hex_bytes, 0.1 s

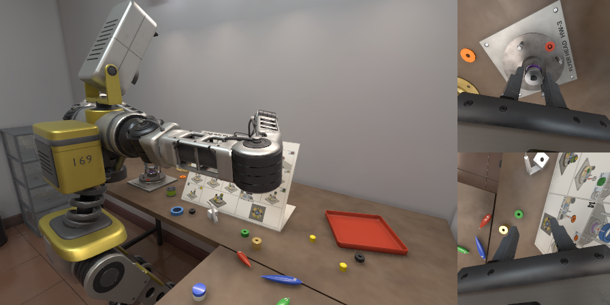R 71 306 675, -17 98 1, 8 0 100, 54. L -357 374 1022, 0 100 0, -95 0 -32, 34. Base. Camera 453, 0 28 96, 100 -1 0

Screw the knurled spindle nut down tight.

80080080080080080081B8008008007FE80155AAFF800800800
